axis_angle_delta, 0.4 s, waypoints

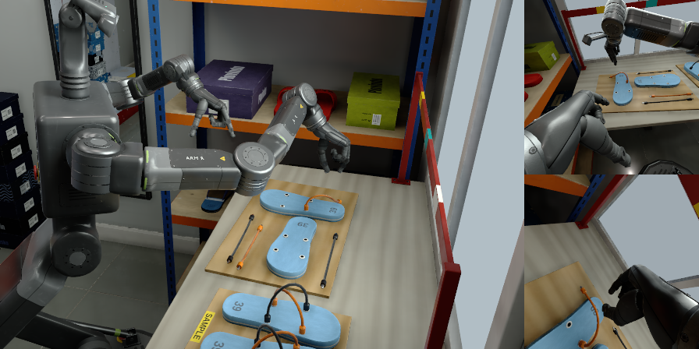R 669 -118 136, -6 -19 -98, 94 -33 0, 10, tips 15 29 124, 15 65 125, 7 43 74, -10 40 66, -22 39 59. L 391 115 188, -19 -46 -87, -93 37 0, 72, tips 15 12 123, 15 -105 124, 6 -43 74, -10 -40 66, -22 -39 59. Base. Camera -29 -1215 766, 36 82 -45, 92 -39 3

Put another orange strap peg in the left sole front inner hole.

right position: 1.4 -0.3 -4.1; rotation: 0.48 -0.27 -0.83 26.0; gripper: 0.9; thumb: 0.0 0.0 0.1; index: 0.0 0.0 0.1; middle: 0.0 0.0 0.0; ring: 0.0 0.0 0.0; little: 0.0 0.0 0.0
left position: 0.0 0.0 0.0; rotation: 0.98 0.01 -0.19 0.1; thumb: 0.0 0.0 0.0; index: 0.0 0.0 0.1; middle: 0.0 0.0 0.0; ring: 0.0 0.0 0.0; little: 0.0 0.0 0.0
base: 0.0 0.0 0.0
